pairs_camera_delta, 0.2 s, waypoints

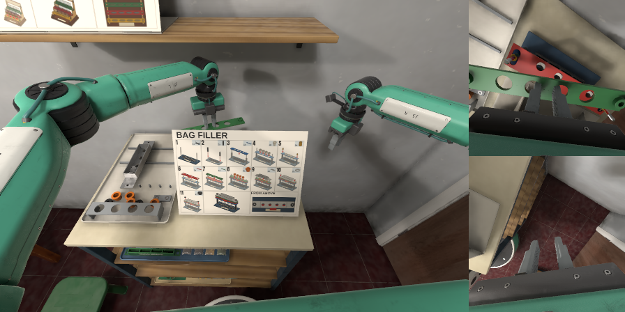R 370 -43 693, 0 69 73, 80 -44 41, 27. L -94 -118 731, 0 69 72, 94 -24 23, 19. Base. Camera 628, 0 -69 -72

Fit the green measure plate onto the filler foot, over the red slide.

R: position x=+0 y=+0 z=+0 | L: position x=+34 y=+0 z=+0 rotation rx=-0.1 ry=+10.4 rz=+10.8 grip=-19 | base forward=+0 left=+0 turn_left=+0.0
